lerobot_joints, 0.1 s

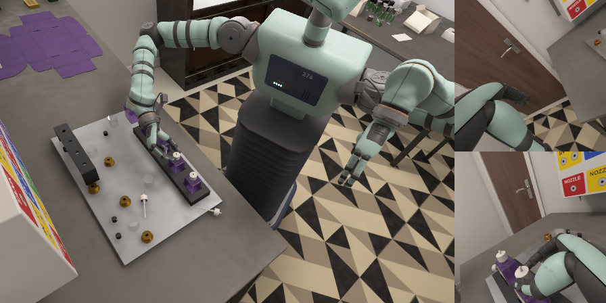R joints 27 75 -30 112 138 -29 15, 476 -197 92, -15 88 -45, 99 16 0, 8, tips 13 24 104, 13 52 105, 6 38 53. L joints 98 92 -46 134 127 -110 104, 413 227 311, 0 0 -100, -100 0 0, 81, tips 13 10 103, 18 -89 104, 3 -90 105. Torso joints 186. Base. Camera 905 119 784, -60 -22 -77, -49 86 14
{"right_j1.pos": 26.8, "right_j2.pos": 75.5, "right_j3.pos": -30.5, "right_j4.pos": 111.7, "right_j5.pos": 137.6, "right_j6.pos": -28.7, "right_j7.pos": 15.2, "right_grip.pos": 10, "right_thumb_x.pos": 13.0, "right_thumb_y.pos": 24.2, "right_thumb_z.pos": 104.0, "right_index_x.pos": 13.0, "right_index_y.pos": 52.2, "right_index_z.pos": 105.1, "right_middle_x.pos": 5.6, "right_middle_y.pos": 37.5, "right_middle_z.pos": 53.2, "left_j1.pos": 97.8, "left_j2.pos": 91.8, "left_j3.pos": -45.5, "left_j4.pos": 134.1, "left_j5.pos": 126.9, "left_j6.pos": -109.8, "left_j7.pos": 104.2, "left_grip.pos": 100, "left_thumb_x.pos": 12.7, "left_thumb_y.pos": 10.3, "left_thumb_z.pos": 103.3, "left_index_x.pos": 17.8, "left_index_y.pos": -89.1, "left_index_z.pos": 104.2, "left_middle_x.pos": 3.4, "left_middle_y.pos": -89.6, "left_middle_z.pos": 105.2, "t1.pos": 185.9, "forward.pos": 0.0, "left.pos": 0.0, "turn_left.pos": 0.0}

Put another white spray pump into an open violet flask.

{"right_j1.pos": 26.4, "right_j2.pos": 75.4, "right_j3.pos": -30.0, "right_j4.pos": 111.7, "right_j5.pos": 137.6, "right_j6.pos": -28.7, "right_j7.pos": 14.7, "right_grip.pos": 0, "right_thumb_x.pos": 13.8, "right_thumb_y.pos": 34.1, "right_thumb_z.pos": 101.3, "right_index_x.pos": 14.6, "right_index_y.pos": 41.9, "right_index_z.pos": 101.9, "right_middle_x.pos": 5.6, "right_middle_y.pos": 37.6, "right_middle_z.pos": 53.2, "left_j1.pos": 97.8, "left_j2.pos": 91.8, "left_j3.pos": -45.5, "left_j4.pos": 134.2, "left_j5.pos": 126.9, "left_j6.pos": -109.8, "left_j7.pos": 104.2, "left_grip.pos": 100, "left_thumb_x.pos": 12.7, "left_thumb_y.pos": 10.3, "left_thumb_z.pos": 103.3, "left_index_x.pos": 17.8, "left_index_y.pos": -89.1, "left_index_z.pos": 104.2, "left_middle_x.pos": 3.4, "left_middle_y.pos": -89.6, "left_middle_z.pos": 105.2, "t1.pos": 185.9, "forward.pos": 0.2, "left.pos": 0.1, "turn_left.pos": 0.0}
